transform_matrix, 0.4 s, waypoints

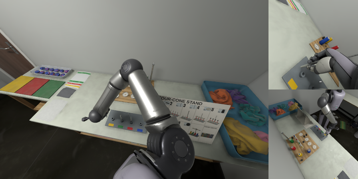R 461 -126 110, 1 1 -100, 70 -72 0, 0, tips 13 32 104, 20 44 105, 6 44 106, -8 35 51. Base. Head -45 49. Camera 103 -59 716, 47 -47 -75, -71 -70 0
matrix: 0.715 0.699 0.006 0.461 0.699 -0.715 0.006 -0.126 0.008 0.000 -1.000 0.110; gripper: 0.000; thumb: 0.013 0.032 0.104; index: 0.020 0.044 0.105; middle: 0.006 0.044 0.106; ring: -0.008 0.035 0.051
base: 0.000 0.000 0.000
head: -0.792 0.849

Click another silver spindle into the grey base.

matrix: 0.715 0.699 0.005 0.462 0.699 -0.715 0.005 -0.126 0.007 0.000 -1.000 0.110; thumb: 0.012 0.038 0.103; index: 0.019 0.042 0.104; middle: 0.005 0.041 0.105
base: -0.027 -0.018 0.000
head: -0.790 0.849
